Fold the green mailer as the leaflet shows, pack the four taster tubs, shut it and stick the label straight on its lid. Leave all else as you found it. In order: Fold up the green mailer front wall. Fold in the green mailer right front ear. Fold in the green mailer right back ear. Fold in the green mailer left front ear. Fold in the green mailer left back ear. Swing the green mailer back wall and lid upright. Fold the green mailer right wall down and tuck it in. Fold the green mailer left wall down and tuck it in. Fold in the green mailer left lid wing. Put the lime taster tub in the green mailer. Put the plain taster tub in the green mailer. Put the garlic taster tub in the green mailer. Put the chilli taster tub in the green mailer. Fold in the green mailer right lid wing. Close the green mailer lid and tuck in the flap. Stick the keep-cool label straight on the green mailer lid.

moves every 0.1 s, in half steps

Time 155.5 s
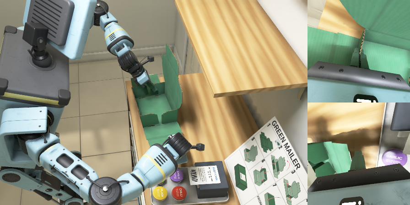C546 R525778450505588547528544415000e464728374 L503782544558581494521478405002e433717611

R493506529507498502500 L503508495515500502500
R495502520 L502508493519500503500
R494502518504500501500 L502508493519500503500
R495500520504500501500 L502508493519500503500
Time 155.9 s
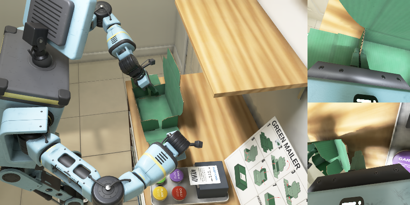C546 R524780456503586551528548417000e465729375 L504783544556583504522490403002e439716605

R496500524506498500500e506498507 L501508496517500504500
R493500539515498502500 L501508498511502503500
R489502554522496505500
R486502559522496505500
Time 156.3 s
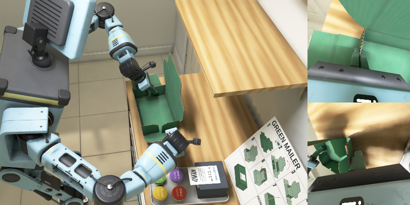C546 R522780463501581559528556422000e467731377 L504783543555583512522500402002e442715601

R488502552517498504500
R493500531509498504500
R499500511
hold
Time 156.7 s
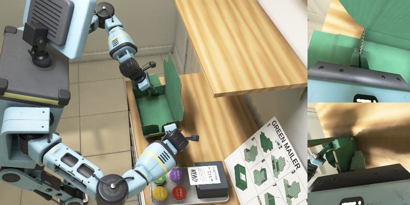C546 R520780472498575567528564429000e468734380 L504783543555583512522500402002e442715601

hold
R490494509495502497511
R481490515489506497530
R486490518483506496500
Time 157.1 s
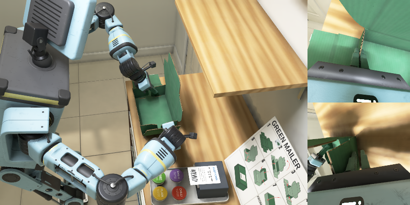C546 R518779473500577564527561426020e468732380 L504783543555583512522500402002e442715601

R496492516478504495529
R499492513478504495500
R500486508481504497515
R502464501489502499500e509466512
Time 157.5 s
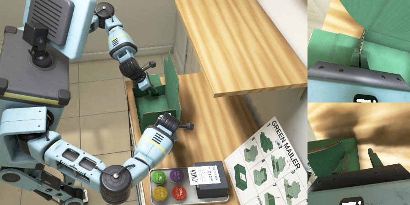C546 R517777476505586550526548416058e471726384 L504783543555583512522499402003e442715601

R502442501
R498448515
R494468532500500500500
R492494543498500499500
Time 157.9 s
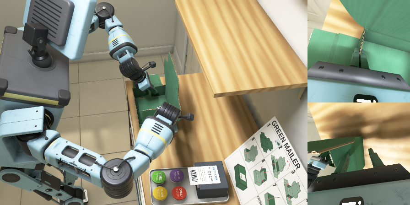C546 R516767479505587549526546415058e473721387 L504783543555583512522500402003e442715601

R492510543498500499504
R493520537496500499500
R493524531491502496506
R494526526487502491500
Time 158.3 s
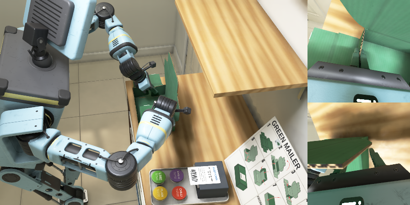C546 R515770487507589545527542413063e476720393 L504783543555583512522500402003e442715601

R495524522486504487496
R496526517484506483500
R497526511483506482500
R499518504489504488500
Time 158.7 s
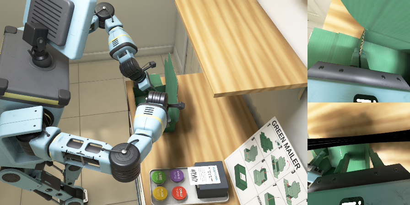C546 R514774491519592534527528408058e478718399 L504783543555583512522500402002e442715601

R499510502495500497500
hold
hold
hold
hold
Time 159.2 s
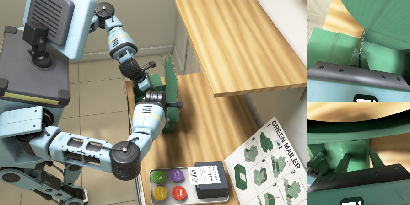C546 R514775491521592532528526407058e478718400 L504783543555583512522500402002e442715601

R500518498489504488492
R501530496480508478481
R500536492477510473500e508486531
R501534487479510472484
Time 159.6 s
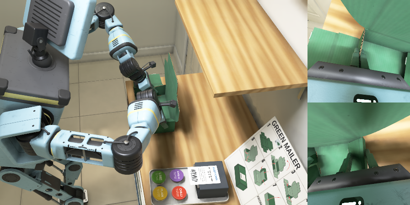C546 R514779490535591520525512404040e480716404 L504783543555582512522500402002e442715601

R501530487484508477500
R500524490491506482479
R502512485495504489500
R504506483496500499490
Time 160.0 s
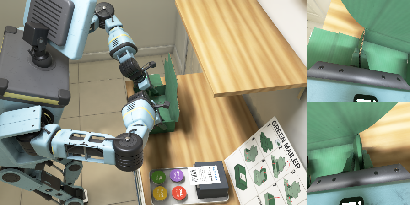C546 R514782488549586512521502402023e480716407 L504783543555583512521500402002e442715601

R504504483496500501490
R503502489496500501490
R502500493
R502500493
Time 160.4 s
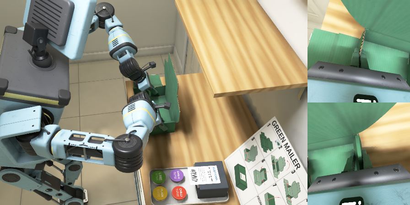C546 R514782487549587512521502402022e480716406 L504783542555583511520500402002e442715601

R502498493
hold
hold
R501500496496498499490
hold
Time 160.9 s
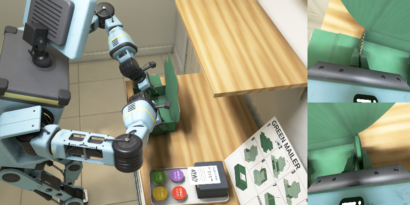C546 R514782486548587512521501402020e480715406 L504783542555583511520499402002e442715601

hold
hold
hold
R501498496
R501496496
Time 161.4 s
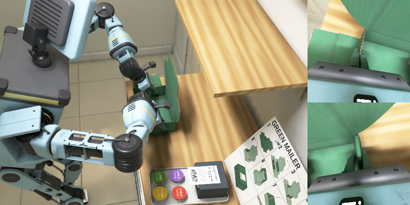C546 R514781486548587511521501402020e480715406 L504783542555583511520499402003e442715601

R501496496
hold
hold
hold
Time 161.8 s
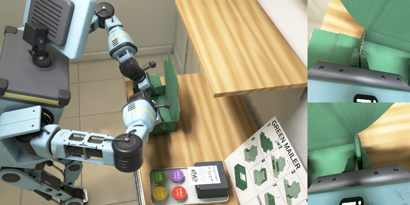C546 R514781486548587511521501402019e480715406 L504783542555583511521499402003e441715601

R501498496
R501496496
R501496496
hold
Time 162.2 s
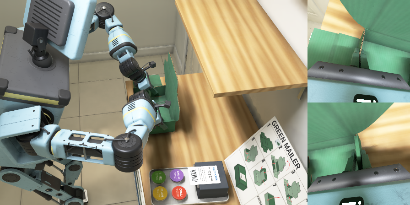C546 R514780486549587511521501402018e480715405 L504783542555583510521498402003e441715602

hold
R501496498
R501494498
R501494498
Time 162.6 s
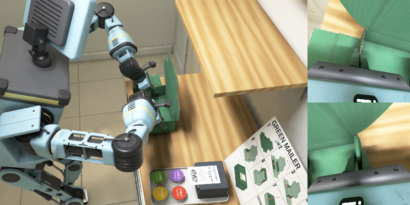C546 R514780486548587511521501402017e480714405 L504783542555583510521498402003e441715602

hold
R501498498498500499490
hold
hold
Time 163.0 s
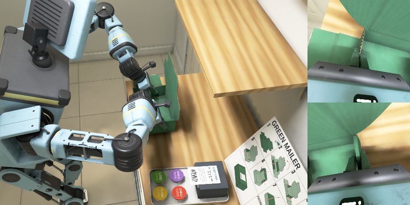C546 R514780486549587511520501402014e480714406 L504783542555583510521498402003e441715602

R500498498500498500493
R500498498498498499493
R500500500498498499494
R500498500498498499494
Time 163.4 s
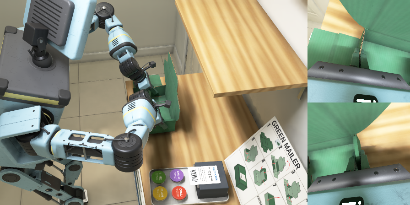C546 R514780486549587511520501402012e480714405 L504783542555583510521498402003e441715602

R500500500498498499510
R500514500
R500526500500498500500
R498532500
